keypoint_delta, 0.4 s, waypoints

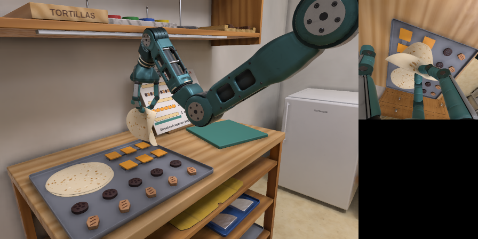R -129 197 810, -9 100 -4, 53 1 -85, 65, tips 0 -103 144, 8 5 151, -9 5 152. Base. Camera 384, -1 28 96, 100 3 0

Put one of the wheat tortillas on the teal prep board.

R569504573507499492476499509t500500500i492496496m508496495 B500500500
